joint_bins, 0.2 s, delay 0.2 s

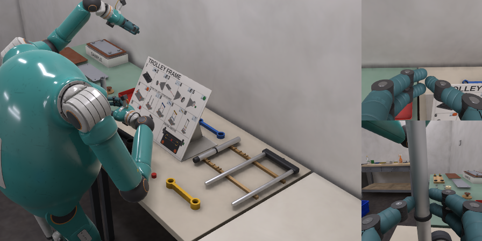R joints 21 14 -39 104 95 -47 20, 294 157 930, -8 100 0, 100 8 2, 16, tips 0 -16 145, 12 16 146, -12 17 146. L joints 48 55 -2 119 51 -95 122, 542 298 1139, 77 -9 -63, -11 -99 1, 0, tips 0 13 144, 12 -1 146, -12 -1 146. Torso joints 486. Base. Camera -503 -1274 1823, 54 66 -52, 77 -64 -1

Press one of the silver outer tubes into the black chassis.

128 128 128 128 128 128 128 1 128 128 128 128 128 128 128 128 128 128 128 128 128 128 128 128 0 128 123 125 128 132 126 128 131 126 128 128 128 128
